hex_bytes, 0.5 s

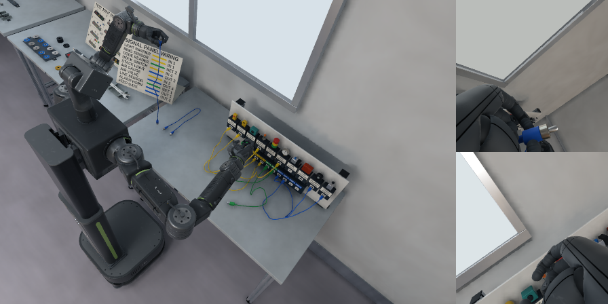R 189 1000 828, -22 26 94, 97 0 22, 14, tips 14 21 90, 14 58 92, 5 36 63, -9 34 55, -18 33 50. L -185 732 1086, 46 5 -89, -87 -17 -46, 2, tips 13 -29 89, 15 -51 91, 6 -38 53, -8 -36 46, -18 -36 42. Base. Camera 1390, 10 79 60, 99 -13 0

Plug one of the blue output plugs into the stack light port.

7FE8027FB800800800D318008008008008008008008008008008008008008008008027FF809800800800FFF8008008008008008008008008008008008008008008008191BD807
